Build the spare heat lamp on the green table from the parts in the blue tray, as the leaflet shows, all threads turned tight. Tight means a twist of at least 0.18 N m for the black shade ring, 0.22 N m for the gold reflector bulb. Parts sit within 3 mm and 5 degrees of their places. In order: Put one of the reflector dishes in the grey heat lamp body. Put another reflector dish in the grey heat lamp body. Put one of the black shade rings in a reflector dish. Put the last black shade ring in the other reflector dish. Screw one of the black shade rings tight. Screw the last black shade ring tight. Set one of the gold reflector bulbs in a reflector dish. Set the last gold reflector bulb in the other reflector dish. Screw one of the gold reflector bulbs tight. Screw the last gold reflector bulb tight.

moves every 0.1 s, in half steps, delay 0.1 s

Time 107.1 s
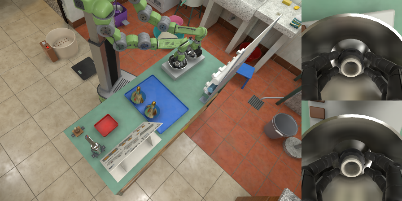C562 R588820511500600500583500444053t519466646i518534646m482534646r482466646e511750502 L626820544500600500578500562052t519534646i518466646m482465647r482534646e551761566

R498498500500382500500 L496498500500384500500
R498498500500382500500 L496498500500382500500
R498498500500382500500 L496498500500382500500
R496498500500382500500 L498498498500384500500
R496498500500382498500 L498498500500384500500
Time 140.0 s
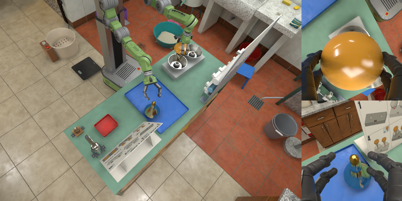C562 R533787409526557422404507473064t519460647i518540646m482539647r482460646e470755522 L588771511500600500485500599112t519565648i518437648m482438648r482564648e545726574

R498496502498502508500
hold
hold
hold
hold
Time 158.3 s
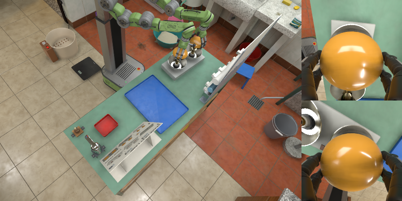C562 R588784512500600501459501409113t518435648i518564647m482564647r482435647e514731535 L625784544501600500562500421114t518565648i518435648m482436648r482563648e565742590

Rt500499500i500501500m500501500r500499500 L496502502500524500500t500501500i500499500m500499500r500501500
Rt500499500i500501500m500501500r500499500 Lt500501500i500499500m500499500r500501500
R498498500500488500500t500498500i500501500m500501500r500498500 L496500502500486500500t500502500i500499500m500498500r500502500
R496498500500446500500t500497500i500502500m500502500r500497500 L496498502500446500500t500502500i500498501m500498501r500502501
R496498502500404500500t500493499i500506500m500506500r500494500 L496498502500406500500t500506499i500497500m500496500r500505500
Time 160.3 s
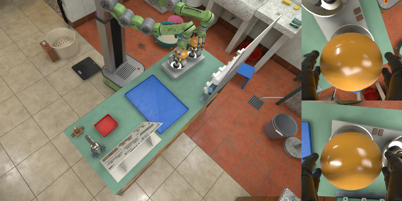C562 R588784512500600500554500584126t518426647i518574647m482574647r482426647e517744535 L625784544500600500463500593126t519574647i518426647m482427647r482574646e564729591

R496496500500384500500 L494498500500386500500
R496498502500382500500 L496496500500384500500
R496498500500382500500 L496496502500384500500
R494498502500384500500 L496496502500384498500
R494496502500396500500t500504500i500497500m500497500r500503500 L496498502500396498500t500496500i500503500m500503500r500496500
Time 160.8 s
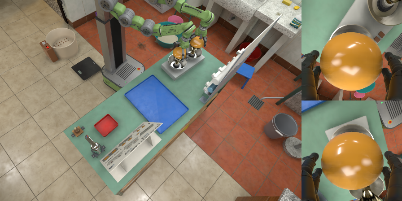C562 R588784512500600500451500587126t518426647i518574647m482574647r482426647e518746534 L625784544500600501401500512126t519574647i518426647m482427647r482574646e563722591

R494496502500436500500t500505500i500495500m500495500r500505500 L496498502500438500500t500495500i500505500m500504500r500495500
Rt500505500 Lt500495500m500504499r500495500
Rt500504500i500496500m500497500r500504500 Lt500496500i500503499m500503499r500495500
Rt500503500i500496500m500496500r500504500 Lt500497500i500503499m500504499r500496500
Rt500503500i500501500 Lt500497500i500503500m500503500
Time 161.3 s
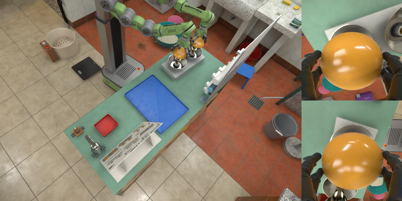C562 R588783512500600500415500553121t518432647i518569647m482568647r482432647e518747534 L625784544500600501407500464120t519568647i518432647m482432647r482567647e564721591

Rt500499500i500498500m500499500 Lt500499501i500503501m500505501r500496501
Rt500503501i500491502m500493502r500507502 Lt500495502i500510503m500511503r500490503
Rt500507502i500484503m500487503r500513503 Lt500490503i500516504m500517504r500483503
R496498502500524500500t500510502i500482503m500483503r500516503 L496498502500524498500i500515503e502526498
R496498500500568500500i500483504m500484503 L496498502500568498500e504556496
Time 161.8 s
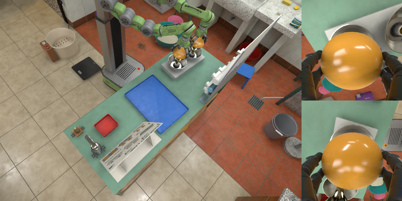C562 R588783512500600500417500555115t518436648i518567647m482565647r482436647e518747534 L625784544500600500406500466114t519566648i518436648m482435647r482564647e564721591

R494498500500600500500t500507502 L496500502500602500500
R494498500500612500500i500483504 L496500502500614500500
R494498500500612500500i500483503 L496500502500614498500
R494498500500610500500m500485503 L496500502502612498500
R494498500500610498500 L496500502502612498500
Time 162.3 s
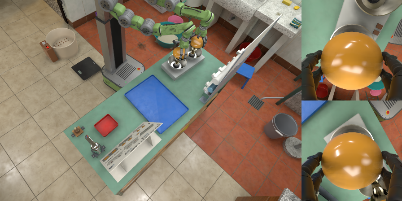C562 R588783512500600500493500600115t518436648i518566647m482565648r482436648e518745534 L626784544501600500417500556114t519566648i518436648m482435647r482564647e564732591

R494498500500612498500 L496500504500614500500
R492500502500612500500 L496500504500614500500
R494500502502610500500 L496500502500612498500e506522496
R494500502500610500500 L496500502500612498500
R494498502500610500500 L498500502500612498500
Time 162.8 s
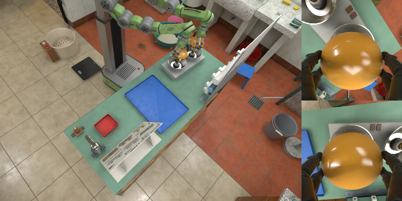C562 R587784512500600501582499557114t518436648i518566647m482565648r482436648e516741535 L626784544501600500506500600114t519566648i518435648m482435647r482564647e564736591

R494498502500610500500 L498500502500614500500
R494500502500610500500e492460502 L498500502500614500500e506504498
R496500502500610500500 L498500502500614498500
R496500504500610500500e498484500 L498500502500612498500e502506500
R496498504500610500500 L496500502500612500500
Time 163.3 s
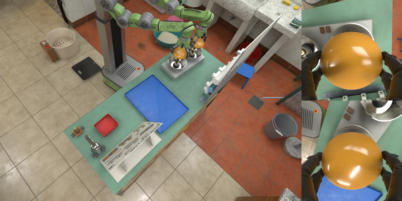C562 R587784512500600500592500460114t519436648i518566647m482565648r482436648e514733536 L626784544501600499590500544114t519565648i518435648m482435647r482563647e565739590

R496500502500612500500 L498500502500614500500
R498500502500612500500e504504498 L498500502500614498500e504498498
R498498502500610500500 L496500502500612498500
R498500502500610500500 L496500502500612498500
R498500502500610500500 L496500502500612500500
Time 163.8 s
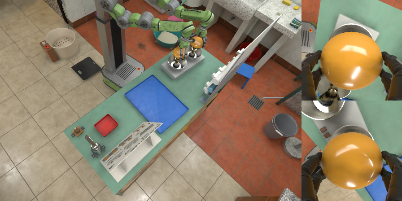C562 R587784512500600500514500401114t519436648i518566647m482564648r482435647e514732536 L625784544500600499583500445114t519565648i518435648m482435647r482563647e565740590

R498498502500586500500t500504501i500492502m500493502r500508502 L496498502500590500500t500496501i500507502m500508502r500493502
R498498502500544500500t500501500i500501500m500501500r500501500 L498498502500546498500t500499500i500500501m500500501r500500501
Rt500499500r500499500 Lt500501500i500499500m500499500r500501500
Rt500498500i500501500m500501500r500498500 Lt500502500i500499500m500499500r500501500
R498498500500474500500t500498500i500502500m500502500r500498500 L496500502498474500500t500503500i500499500m500499500r500502500
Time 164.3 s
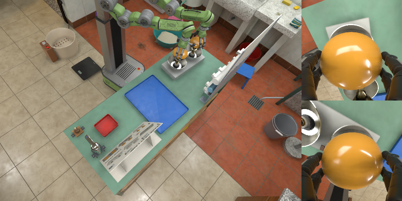C562 R587784512500600500464500407118t519434648i518568647m482566648r482434647e513727536 L626784544500600500545500411118t519566648i518433648m482432647r482565648e566741590

R496498500500432500500t500497500i500503500m500502500r500498500 L496498502498432500500t500503500i500498500m500498500r500503500
R494498500500400500500t500494499i500504500m500505500r500495500 L496498502500402500500t500506500i500495500m500495500r500507500
R494500500500390500500t500494499i500503500r500495500 L496496502500394500500i500495500
R494500500500388500500i500502500m500504499r500496500 L496496502500392500500t499503499i500496499r500504499
R496498500500390500500i500501500 L494498502498392500500m500499500r500502499
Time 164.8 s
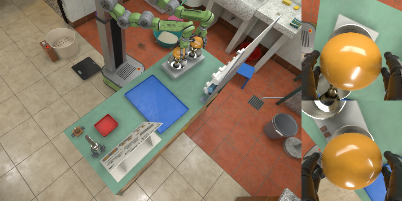C562 R587784512500600500536500407126t519427647i518573647m482572647r482427647e513731536 L626784544501600499593499462126t519574648i518427647m482427647r482573647e565740590

R496498500500390500500i500501500 L494498502498392500500
R496498500500390500500 L496498502500392500500
R496500500500390500500 L496496502500392502500
R496500500500390500500 L496496502500392502500
R496498500500390500500 L496496504500394500500
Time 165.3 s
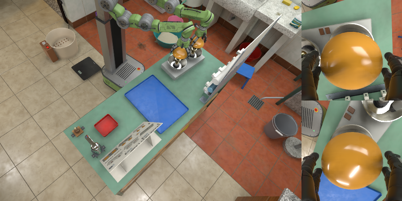C562 R587784512500600500598500481126t519426647i518574647m482574647r482426647e514735535 L626784544501600499582500557126t518574647i518426646m482426647r482574646e564736591

R498498500500390500500 L496496502500394500500
R498498502500390500500 L494498502498394500500
R496498502500390500500 L496498502498392500500
R496498502500390500500 L496498502500392500500
R496498500500390500500 L496496502500394500500
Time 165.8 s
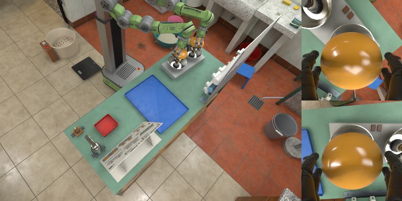C562 R587784512500600500567500574126t519426647i518574647m482574647r482426647e515739535 L626784544501600500497500600126t518574647i518426646m482426647r482574646e563731592

R498498500500390500500 L496498500498394500500
R496498500500390500500 L496498502498392500500
R496498502500390498500 L496498502500392500500
R496500502500390498500 L496496502500392500500
R496498502498390500500 L494496500498394500500
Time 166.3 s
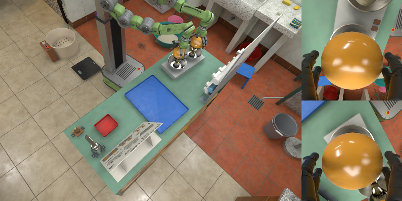C562 R587784512500600501472499596126t519426647i518574647m482574647r482426647e516743535 L626784544501600500414500552126t518574647i518426646m482426647r482574646e563723592

R496498502498390500500 L494498502498394500500
R496498502500390500500 L496498502500392500500
R494498502500390500500 L498498502500392500500
R496496502500414498500t500505500i500495500m500495500r500505500e498494498 L496498502498416500500t500495500i500505500m500505500r500495500e508560496
R496498502500460498500 L496498502498460500500
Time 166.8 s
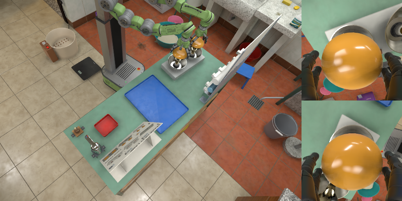C562 R587784512500600500404500528126t519426647i518574647m482573647r482426647e517746534 L626784544500600500409500458126t518574647i518426647m482426647r482574646e563722591

Rm500495500 Lt500495500i500505500r500495500
Rt500503499i500496499m500496499r500503499 Lt500497500i500505500m500504500r500495500
Rt500503500i500496500m500496500r500503500 Lt500497500
Rt500503500m500501500r500503500 Lm500503500r500499500
R496498500500500500500t500501501i500497501m500495502r500503501 Lt500499501i500504501m500503501r500495501
Rt500505502i500490503m500487503r500509503 Lt500495502i500511503m500510503r500488503
Rt500509502i500483503m500481503r500516503 Lt500490502i500517503m500516503r500481503
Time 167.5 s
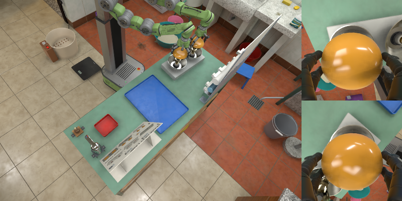C562 R587784512501600500402501519117t519434647i518566647m482568647r482434647e516745535 L626784544500600499414500450117t518567647i518434647m482434647r482567646e564730591

R496498502500526500500t500510502m500481503r500516503 L494498502500524500500t500490502r500482503
R496498500500570500500 L494498502502568500500
R496498500500600500500 L496498502500600500500t500492502i500516503e504518494
R496498500500612500500 L494498502500610500500
R496498500500614500500 L494498502500610500500
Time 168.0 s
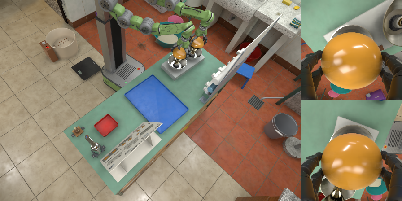C562 R587784512501600500418501558113t519435648i518564647m482565647r482436648e516743535 L626784544500600499401500490113t518565648i518436647m482435648r482565647e564732591

R494498500500614500500e500484500 L494500502500610500500
R494498500500614500500 L496500504500608500500
R494498500500614500500 L496498504502608498500
R494498500500614500500 L494498504502610498500
R494498500500614500500e502482498 L496498504500610500500e502504496
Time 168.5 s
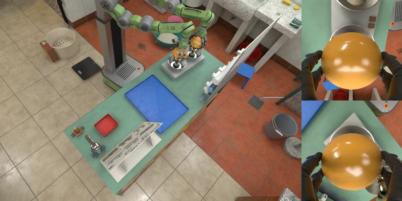C562 R587784512500600499509501600113t519435648i518564647m482565647r482436648e515739536 L625784544499600500438500579113t519565648i518435647m482435648r482565647e565736591

R494498500500614500500 L496498504500610500500
R494498500500614500500 L496498504500610500500
R494498500500614500500 L496498504500608500500
R494498500500614500500 L496500504500608500500
R494498502500612500500 L496498504500608498500i500517503m500516503
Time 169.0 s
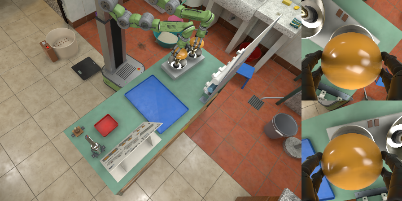C562 R587784512499600500591501542113t519435648i518564647m482565647r482436648e514733536 L625784544499600501534500594113t519565648i518435647m482435648r482565647e565738590

R494498502498612500500 L496498504500610498500
R494498502498614500500 L498498504500610500500
R494498500500614500500 L498498504500608500500
R496498500500614500500 L498500504500608500500
R496498500500612500500 L498498502500608500500
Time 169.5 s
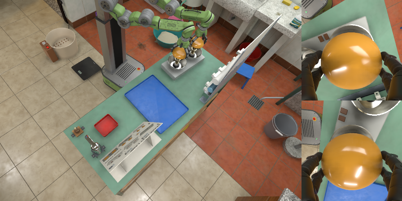C562 R587784512499600500582501442113t519435648i518564647m482565647r482436648e513726536 L625784544500600501598500521113t519564648i518435647m482435648r482564647e566741590

R496498500498612500500 L498498502500610500500
R496498500498614500500 L498498504500610500500
R496498500500614500500 L496498504500610500500
R496498500500614500500 L496500502500608500500
R496498500498590500500t500505501i500493502m500491502r500508502 L496498502500586502500t500497501i500509502m500508502r500492502
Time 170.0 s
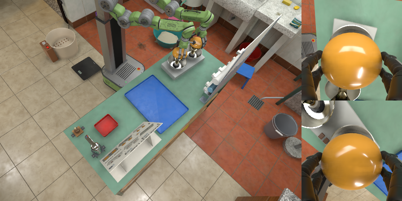C562 R587785512499600501492501400113t519435648i518564647m482565647r482435648e514726536 L626785544501600501570500428113t519564648i518435647m482435648r482564647e565743589

R496498500498546500500t500501500i500501500m500501500r500501500 L498498502500544502500t500499500i500499500m500499500r500500501
Rt500499500r500499500 L498498502500512500500t500501500r500501500
Rt500499500i500502500m500502500r500499500 Lt500501500i500498500m500498500r500501500
R496498502500472500500t500498500i500502500m500502500r500499500 L496498504500472500500t500502500i500498500m500498500r500502500
R496498502500426500500t500498500i500503500m500503500r500498500 L494498504500426500500t500503500i500498500m500498500r500502500
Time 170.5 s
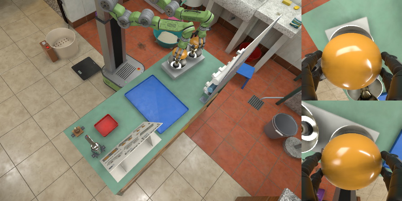C562 R587785512500600500452500412117t519432647i518565647m482567647r482433647e513726536 L626785544501600501536500407117t519566648i518433647m482433647r482567647e566743589

R496500502500394500500t500494500i500506500m500506500r500495500 L494498504500394500500t500506500i500495500m500496500r500507500
R494500502500382500500i500506500r500494500 L494498502500386500500t500506500i500495500m500496500r500506500
R494498502500382500500 L494498502500384500500t500504499m500497500
R496498500502382500500 L494498502500384500500
R496500500502382500500i500501500 L494496502500386500500m500499500
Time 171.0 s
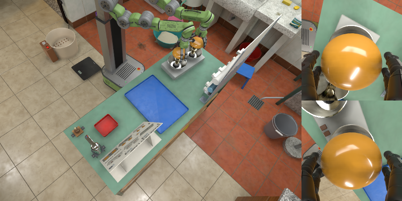C562 R587784512499600500539500408126t519426647i518573647m482574647r482426647e514731536 L626785545500600501595500469126t519573648i518427647m482427647r482574647e566741590

R496498500500384500500t499500500r500501500 L494498502500386500500
R496498500500384500500 L494498502500384498500
R496498500500382500500 L496498502500384498500
R496498500500382500500 L496498502500386500500
R496500502502382500500 L496496502500386500500
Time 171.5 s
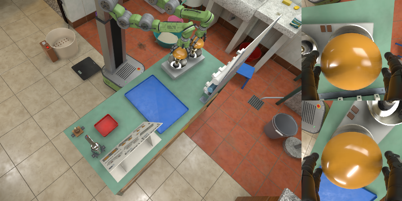C562 R587784512499600499600501491126t518426647i518574647m482574647r482427647e514736536 L626785545500600501573499568126t519574647i518427647m482426647r482574647e565737590

R496498500502384500500 L494496500498386500500
R496498500500384500500 L496498500498384498500
R496498500500382500500 L496498502500384500500
R496498502500382500500 L496498502500384500500
R496498500500384500500 L496496502500386498500
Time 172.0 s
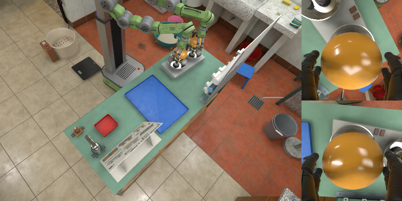C562 R587785512500600500554501584126t518426647i518574647m482574647r482427647e515741535 L625785544500600500476500597126t519574647i518427647m482426647r482574647e564731591

R496498502500382500500 L496498502500386500500
R498498502502382500500 L496498500500384500500
R498498502500384500500 L496498502500384498500
R496498500500384500500 L496498502500386498500
R494498502500382500500 L496498502500386500500
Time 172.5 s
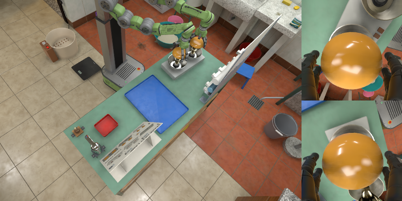C562 R587785512500600500451500587126t518426647i518574647m482574647r482427647e516744535 L626785544500600501404500526126t519574647i518427647m482426647r482574647e563723591

R494498502500408500500t500505500i500495500m500495500r500504500 L496496502500410500500t500495500i500504500m500505500r500495500
R496498502500456500500 L496496502500456498500
Rr500503499 Li500503499
Rt500503499i500497499m500497499r500503499 Lt500497499i500503499m500503499r500497499
Ri500497499m500496499r500503499 Li500503499m500503499r500496499
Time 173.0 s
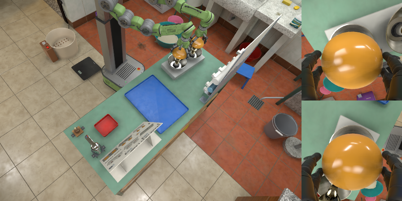C562 R587785512500600500409500542123t518431647i518569647m482569647r482431647e517746535 L626785545500600501406500465122t519569647i518431647m482431647r482569647e563722591

Rt500503500i500496500r500504500 Lt500497500i500504500m500503500
Rt500500501i500498501m500497501r500503501 Lt500499501i500503501m500502501r500497501
Rt500504502i500492502m500491503r500508502 L496498502t500495502i500510503m500509503r500491503
R496498502500508500500t500505502i500490503m500488504r500510503 L496498502498508500500t500490503i500516504m500516504r500484504
R496498500500546500500t500508502i500485503m500484504r500515503 L496500502498544500500i500516503r500484503
